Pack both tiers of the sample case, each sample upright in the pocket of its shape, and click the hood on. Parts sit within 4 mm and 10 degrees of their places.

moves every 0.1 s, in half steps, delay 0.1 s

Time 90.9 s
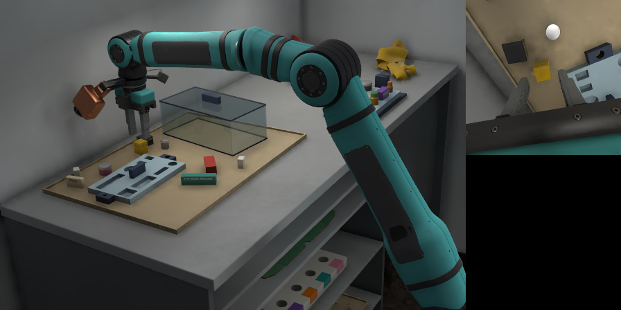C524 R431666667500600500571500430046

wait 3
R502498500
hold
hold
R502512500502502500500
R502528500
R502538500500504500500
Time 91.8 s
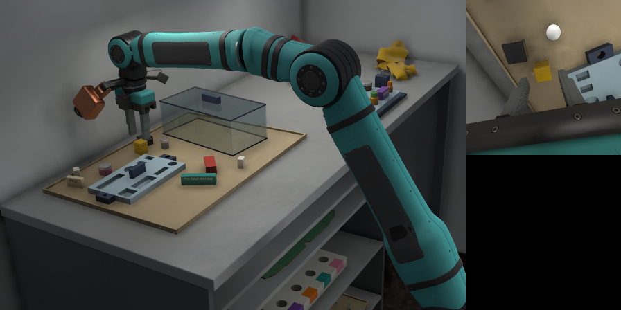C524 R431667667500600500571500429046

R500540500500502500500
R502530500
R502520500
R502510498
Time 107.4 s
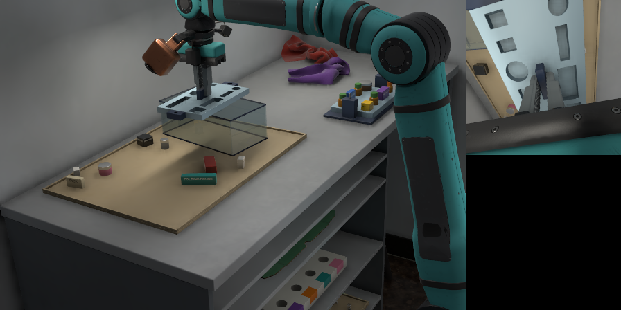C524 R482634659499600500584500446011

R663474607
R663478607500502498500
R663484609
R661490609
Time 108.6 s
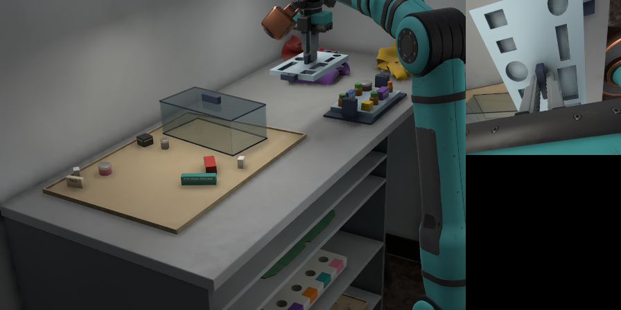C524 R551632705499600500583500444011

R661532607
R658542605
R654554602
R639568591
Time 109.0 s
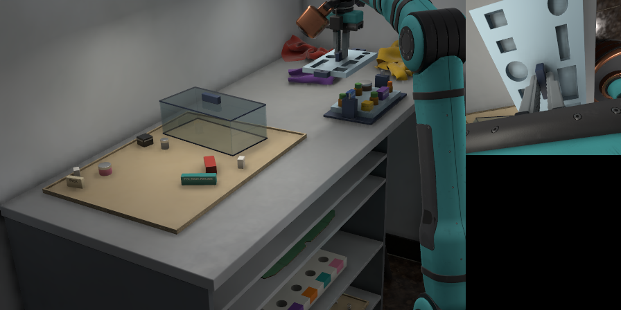C524 R574637721499600500583500444011

R617576578
R582572553
R550560533
R524540516
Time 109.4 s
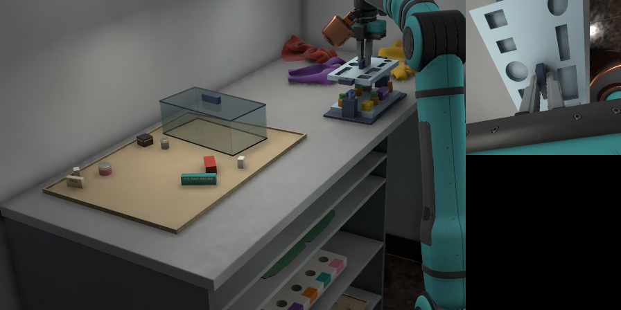C524 R591648733500600500583500444011

hold
hold
hold
hold
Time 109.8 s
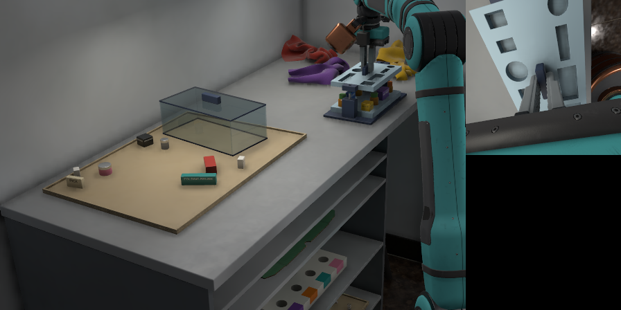C524 R593652734500600500583500444011

R502496498
hold
hold
R500496496
R499496494
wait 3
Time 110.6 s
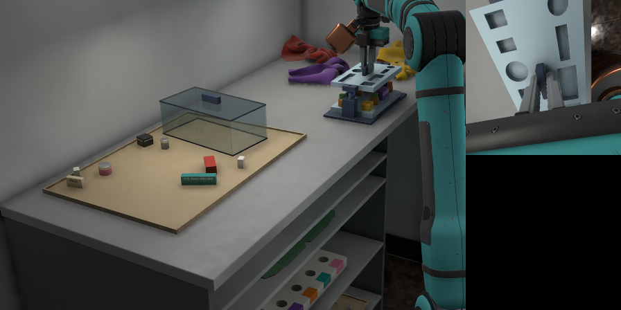C524 R593652734500600500583500444011

hold
R502504498
R502514498
R502524498
R500528498
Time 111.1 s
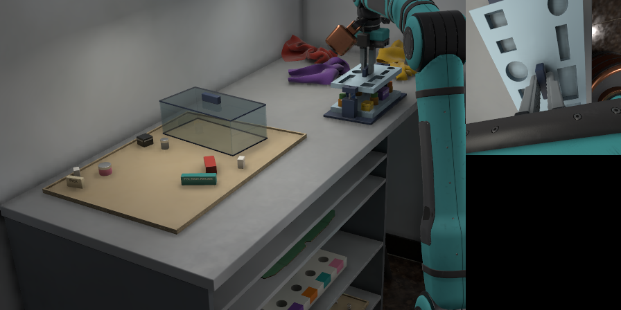C524 R593654734500600500583500444011

R500524496
R500520496
hold
R502504498
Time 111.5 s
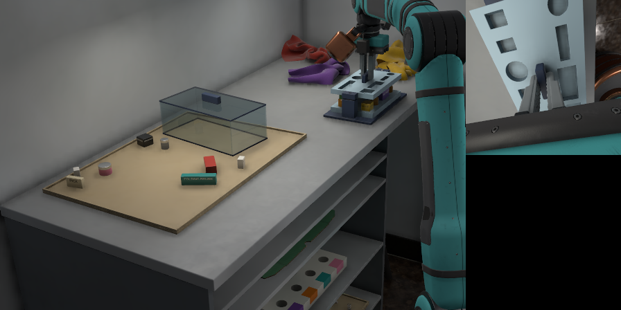C524 R593658734500600500583500444011

hold
hold
R500496498
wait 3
R502496498500500500500
hold
hold
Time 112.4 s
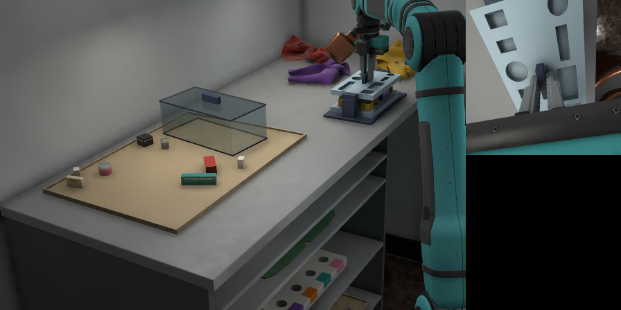C524 R593659734500600500583500444011

hold
R500496496500500500512
hold
hold
hold
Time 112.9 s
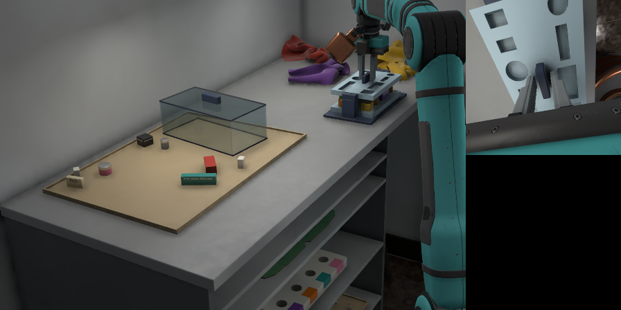C524 R593658734500600500583500444023

R502498498
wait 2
R502486498
R500472496500500500540
R495452494
R487438489
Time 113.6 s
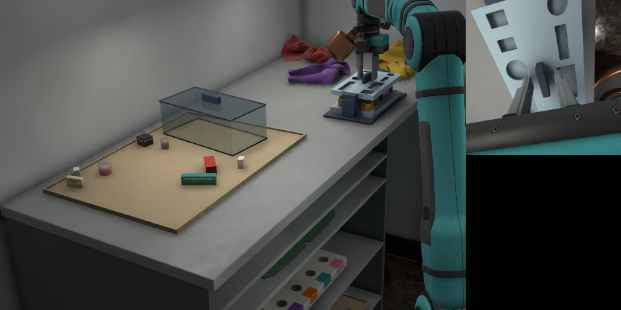C524 R593656734500600500583500444055

R461438476
R431444457500498500500
R395454437
R369464420500496502500
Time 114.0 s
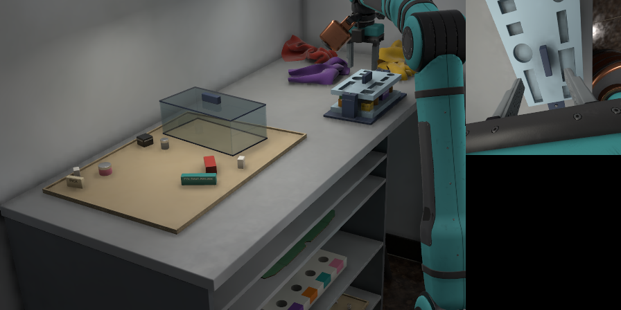C524 R587648731500600500583500444063

R351470410500494502500
R343476405
R341480405500494500500
R339484403
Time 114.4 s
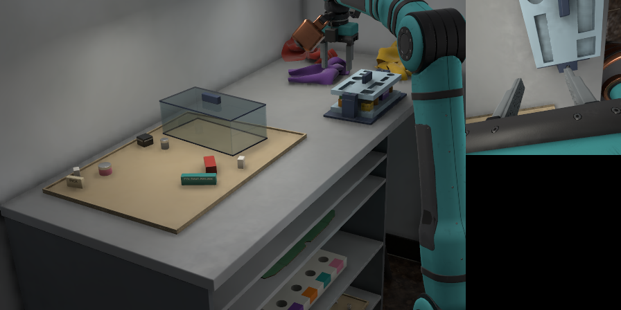C524 R565644718500600501584500446063

R339488403500494502500
R339488403500494502500
R339492403
R339492403498494502500
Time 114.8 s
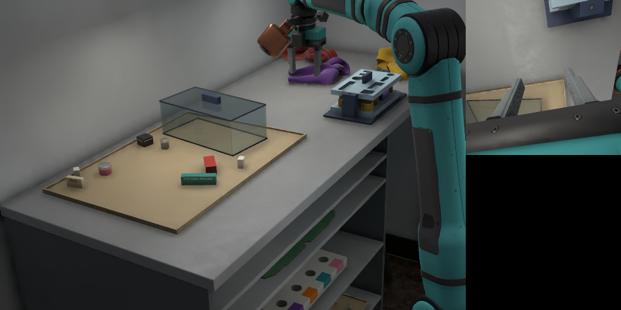C524 R541643704501600501586500449063

R339494403
R339496403498494502500
R337498403
R337500403500494502500
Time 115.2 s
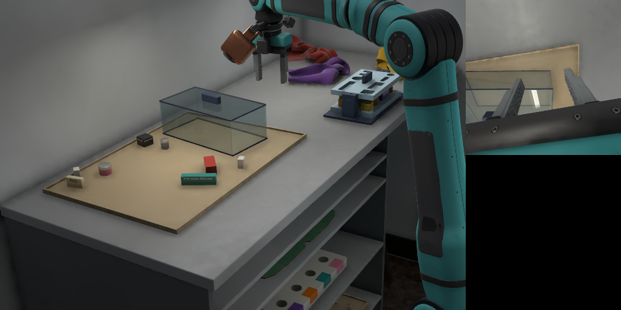C524 R517642690501600500587500451063

R337502403500494502500
R337502403500494502500
R337504403500494502500
R337506403
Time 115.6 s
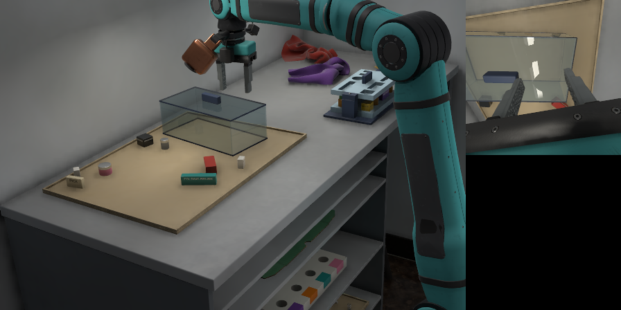C524 R493642677500600501588500453063

R337510403498494502500
R337510403
R339512403498494502500
R339516403500494500500
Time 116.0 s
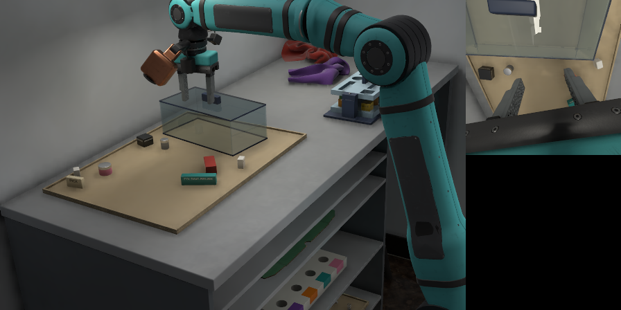C524 R469644663500600500589500455063

R339518403500494500500
R337522403500494500500
R339524403
R339528405498494502500
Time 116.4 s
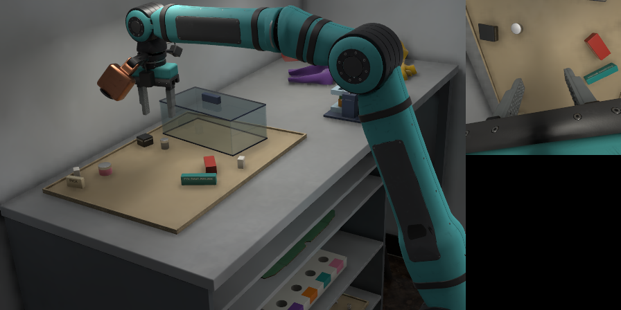C524 R444647649501600501591499458063

R341534405
R341540407498494502500
R343550409500494502500
R350560412
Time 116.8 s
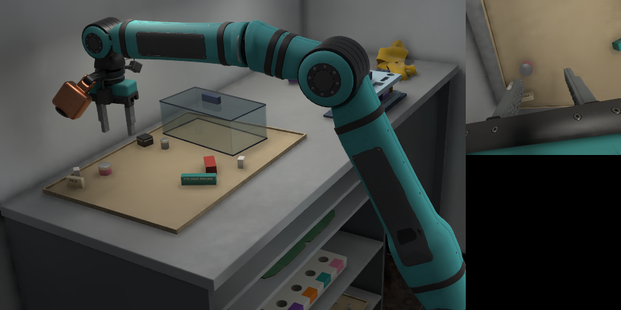C524 R421652635501600500592499460063

R367574422500496502500
R390580436
R425576456
R455560475
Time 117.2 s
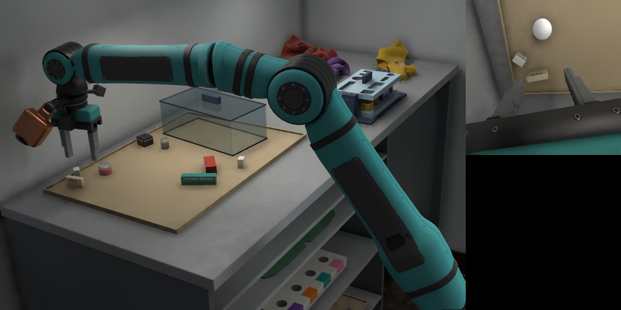C524 R401662623501600501593500462063

R480538486
R493518495
hold
R500502502500498500500
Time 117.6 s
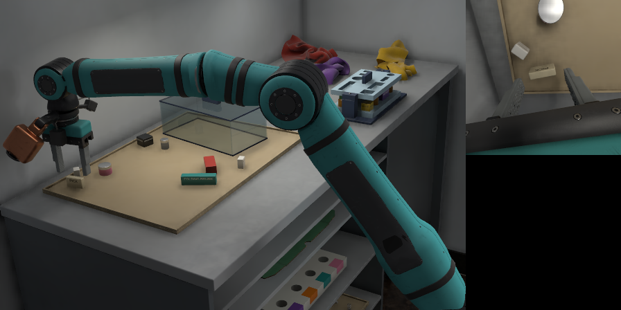C524 R396669621500600500593500462063

R502500502
hold
hold
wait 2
R502496502
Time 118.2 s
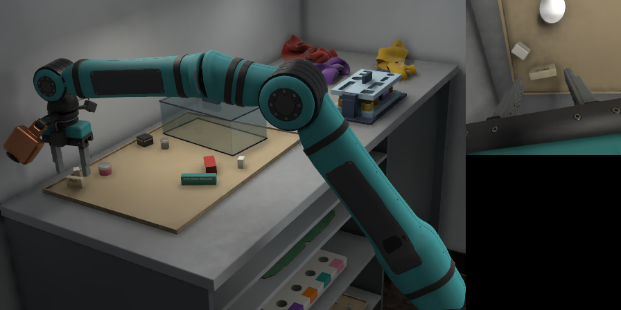C524 R396669621500600500593500463063

R504496504
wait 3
R502498500
hold
hold
R502508500500502500500
R502518500500504500500
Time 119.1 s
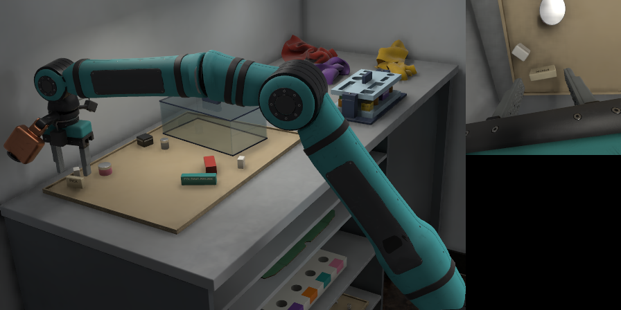C524 R397669621500600500593500463063

R502528500
R502528500
R502522500
R502514502
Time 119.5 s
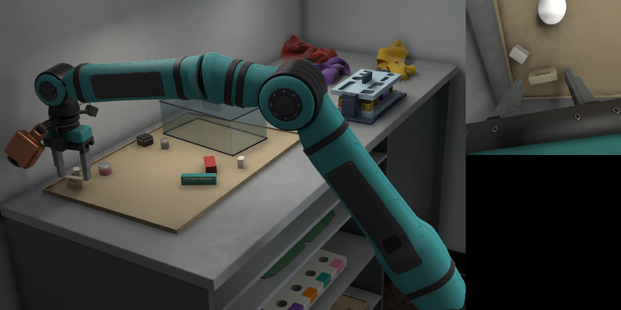C524 R397673621500600500592500461063

hold
hold
hold
R502498500500502500476
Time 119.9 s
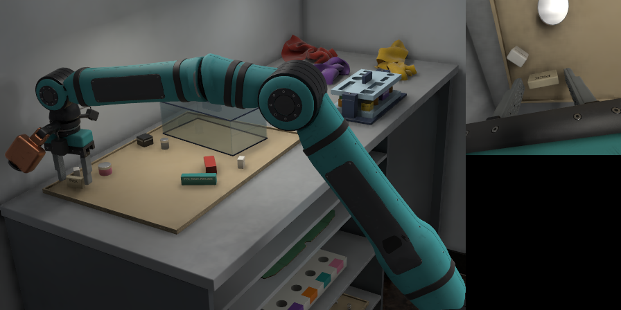C524 R397675621500600500592500461063

hold
hold
hold
hold
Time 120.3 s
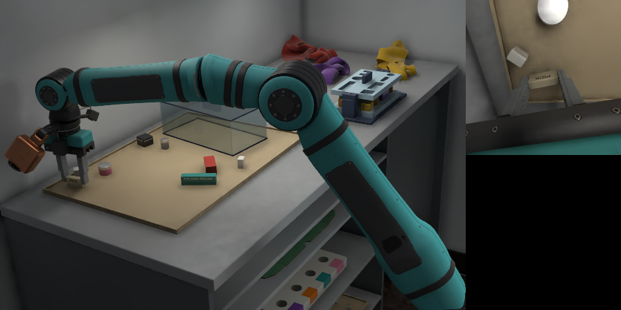C524 R396675621500600500592500461044

R502496500500500502495
hold
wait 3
R504484502
R508466503
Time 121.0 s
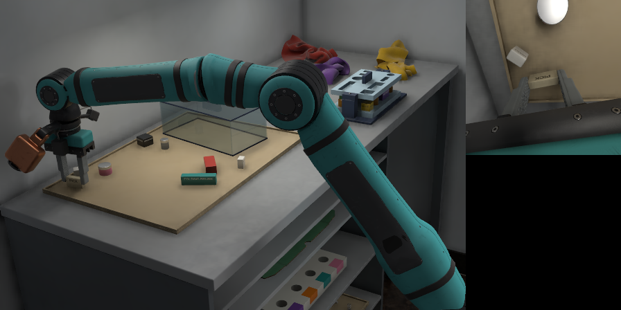C524 R396675621500600501592500461044

R526436513500504500500
R549412525500510500500
R581398543500520500500
R611396560498526500500
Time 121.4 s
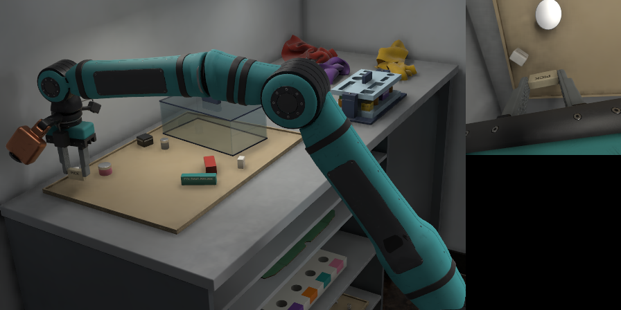C524 R400667623500600501591500458044

R633406574500532500500
R648418582500534500500
R654432584500536500500
R660442585500538498500
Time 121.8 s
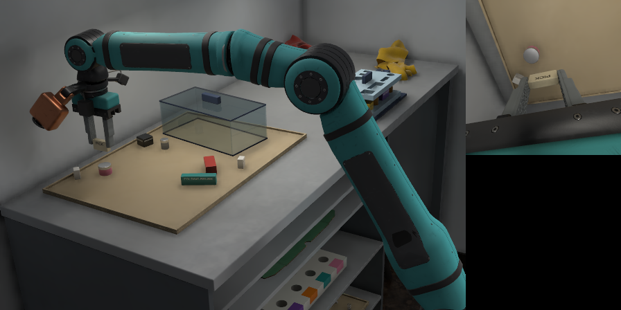C524 R419653634499600500583501444044

R662450587500538498500
R665456589500540498500
R665462589502540500500
R665466591502540500500
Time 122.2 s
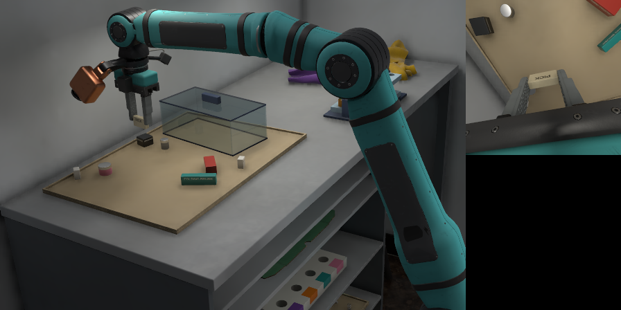C524 R440647645500600500572500431044

R665470591502540500500
R667474590500540498500
R667476590500540498500
R667480590500538498500
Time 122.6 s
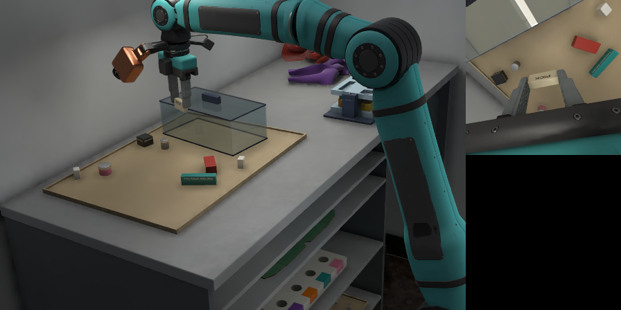C524 R467642661499600500554500416044

R667482590502538498500
R667484590502540498500
R667486590502540498500
R667488590502540500500
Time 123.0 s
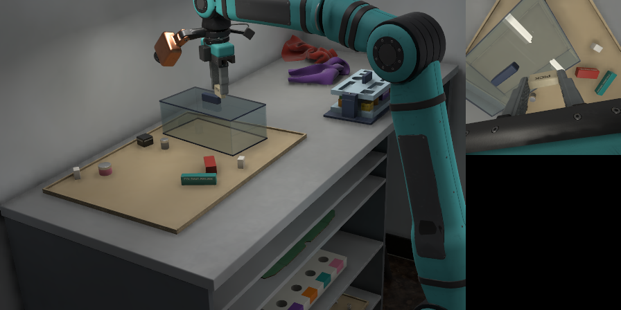C524 R492639674500600499536500407044

R667490590502540500500
R667492590502540500500
R667496590502540498500
R667496590502540498500
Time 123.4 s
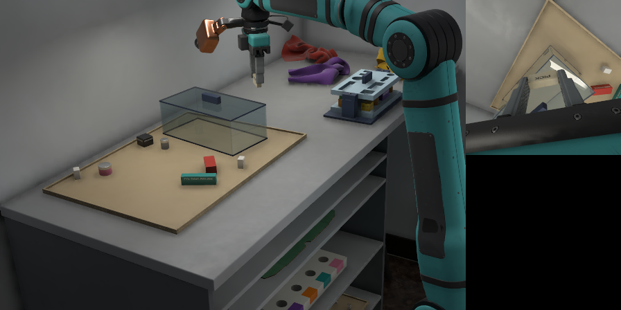C524 R517638688499600500516500401044

R667498590502540498500
R667500590502540498500
R667502590500538498500
R667504590500538498500
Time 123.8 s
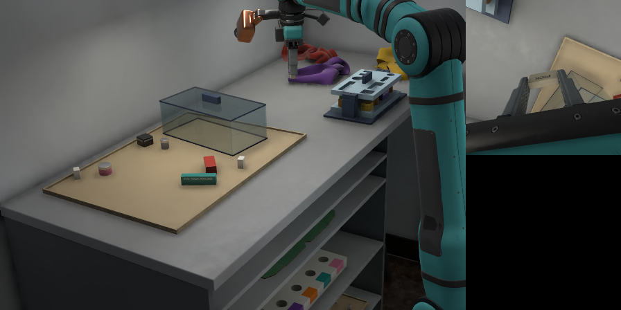C524 R541638701499600500495500400044

R667506592500540498500
R667508592502540498500
R667510590502540498500
R667516590502540498500
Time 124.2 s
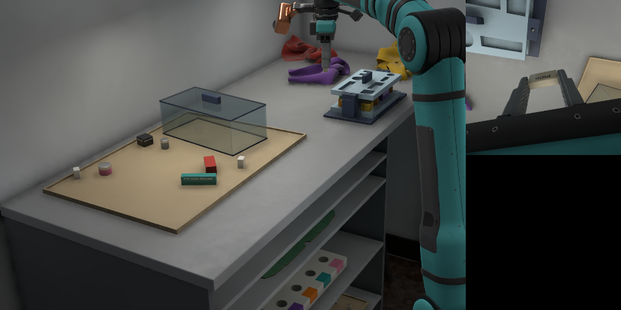C524 R566639715499600499475499403044

R667518590502540498500
R665524589502538498500
R652530584502536498500
R635536574500532498500
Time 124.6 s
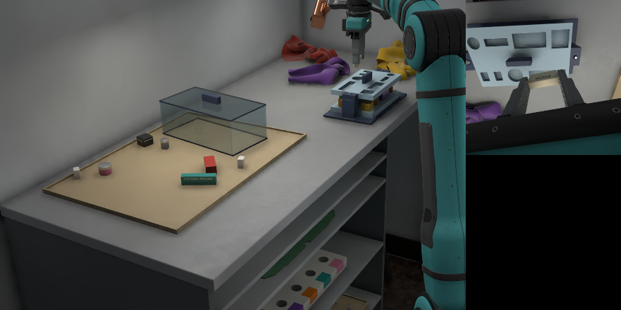C524 R590642728500600500455500410044

R601536555500524498500
R568534537
R536524520502508500500
R517512508
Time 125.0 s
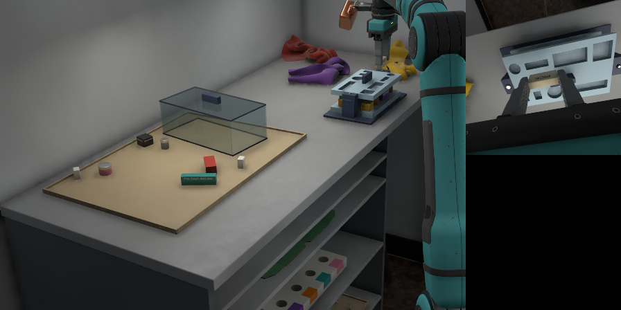C524 R605647736500600499445499417044

hold
hold
hold
hold
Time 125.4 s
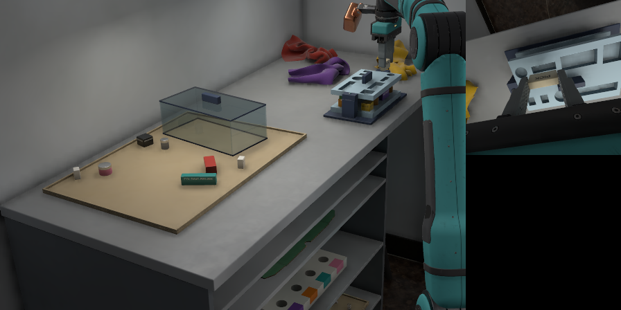C524 R607649738500600500444500417044

hold
hold
R499498494
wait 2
R500496496
hold
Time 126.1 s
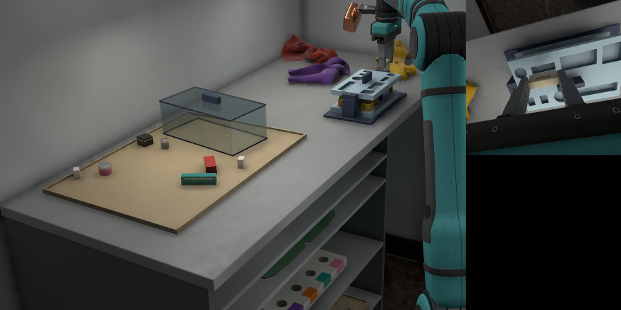C524 R607649737500600500444500417044

hold
R500518498
R502538498
R502550498
R502548498
R502536498
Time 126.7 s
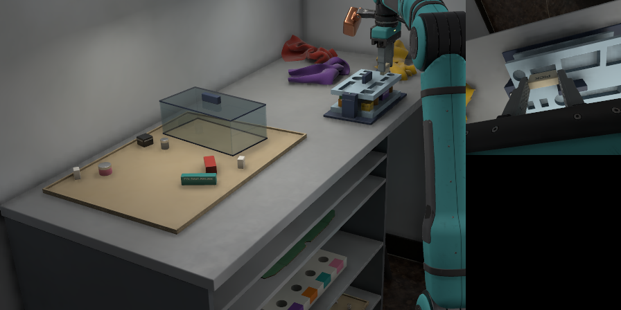C524 R607655737500600500444500417044

R500528498
hold
R500508498
hold
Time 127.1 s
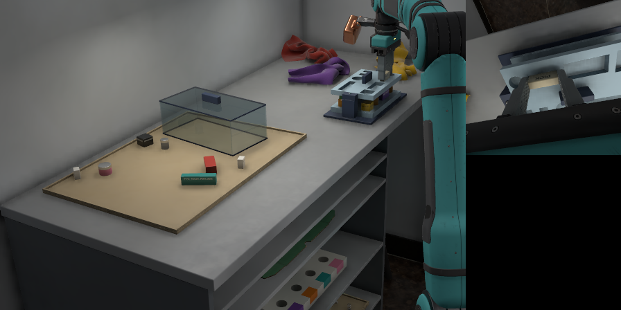C524 R607659738500600500444500417044

hold
hold
hold
R502496496500500500510
R502496496500500500506
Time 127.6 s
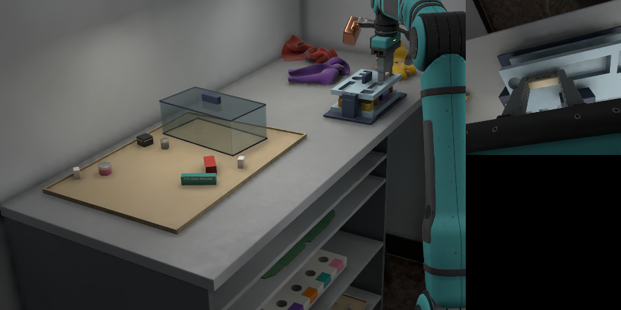C524 R607660738500600500444500417045

hold
hold
R500498498
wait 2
R502484498
R502470498
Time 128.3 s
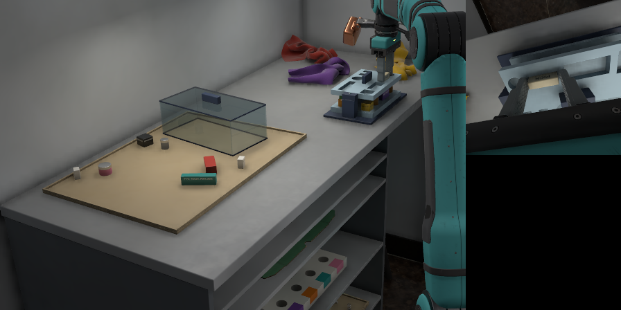C524 R607660737500600500444500417050

R497452494
R491442489500498500488
R468446469500496500500
R444456446500494500500
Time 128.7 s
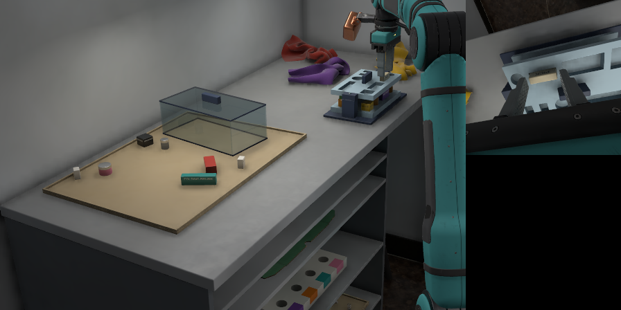C524 R606654737500600500444500417039

R413468419500490500500
R390474397500488500500
R375480383500486500500
R368484378500486500500
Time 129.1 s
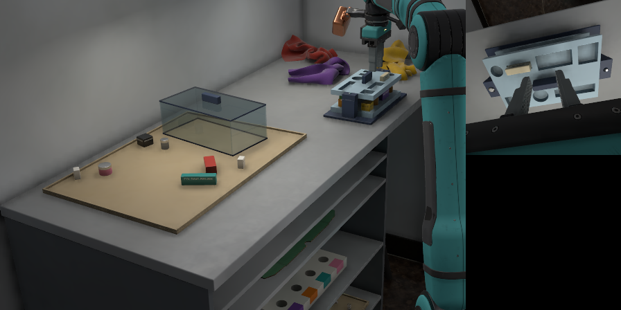C524 R594649726500600500448500415038

R366488376500486500500
R365492374500486502500
R364494374500486502500
R364496374500486502500
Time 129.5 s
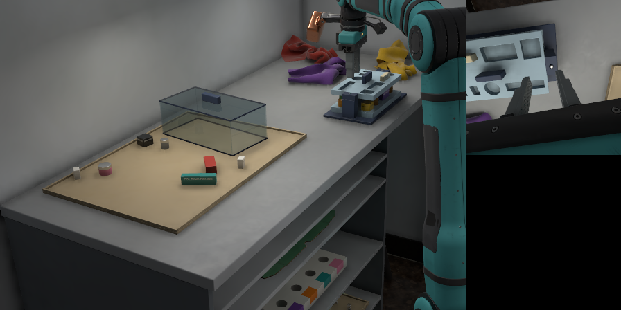C524 R576647710501600500454501411038

R364496374500486502500
R364498374498486502500
R364500374498486502500
R364502374498486502500
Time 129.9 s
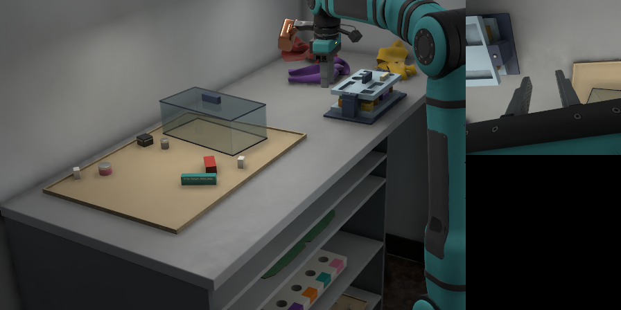C524 R553647690501600500461501408038

R364504374500486502500
R363506372500486502500
R364506374500486502500
R363508372498486502500
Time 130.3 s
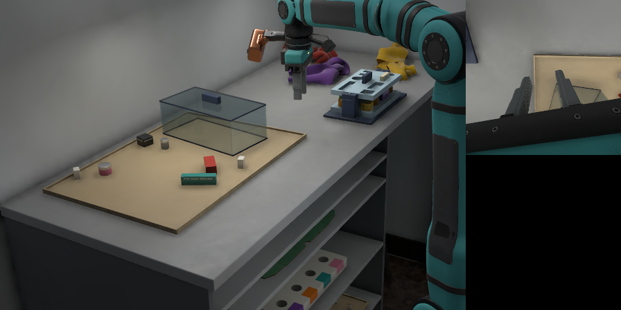C524 R533648671501600501468501405038

R364512374498486500500
R364514374498486500500
R364518374498486502500
R364522374500486502500
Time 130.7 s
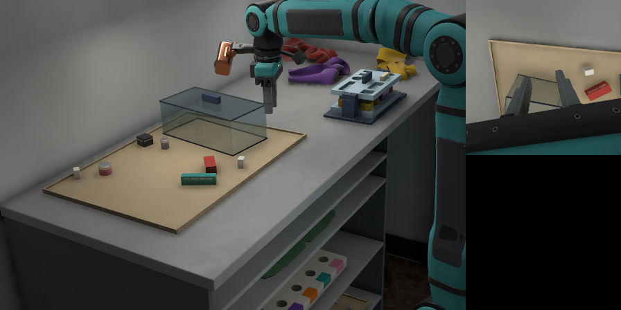C524 R512650653501600500475501403038

R364526376500486502500
R364532376500486502500
R366540378498486502500
R370550381498486502500
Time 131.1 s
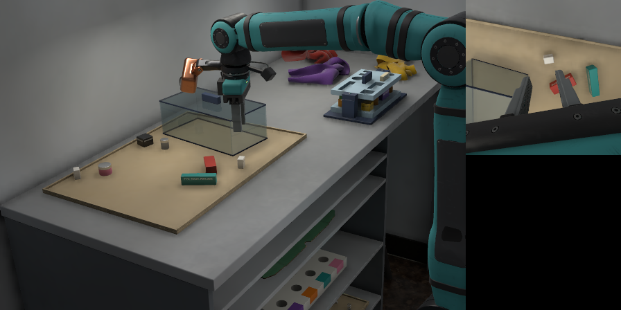C524 R492655635501600501482501402038

R386560394498488502500
R404570410498490502500
R433566437498492502500
R460556462
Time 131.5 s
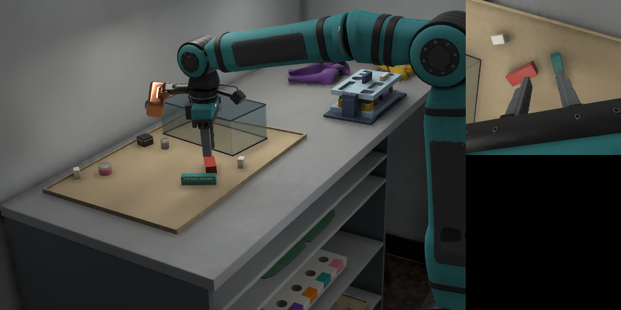C524 R475664620501600501488501401038

R480536482
hold
hold
R500500498
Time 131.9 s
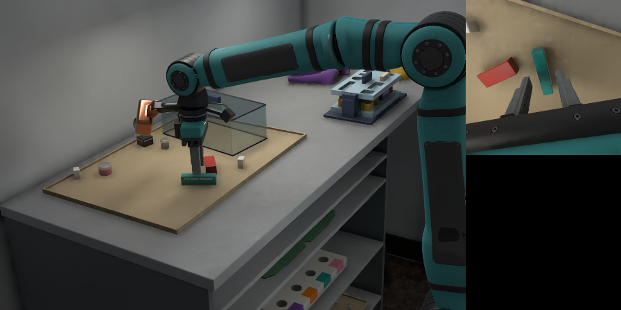C524 R471669616500600500490500400038

R500500500500500500500
hold
hold
R502508500
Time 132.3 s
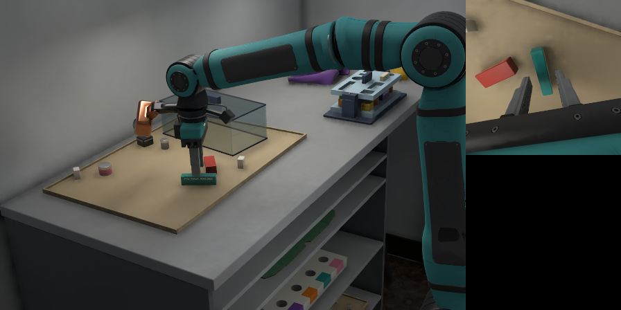C524 R471670616500600500490500400038

R502516500
R502524500
R502526500
R502520500
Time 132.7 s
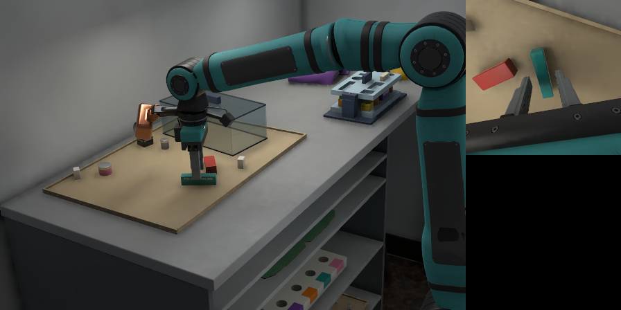C524 R471673616500600500490500400038

R502514500
hold
R502502498
hold
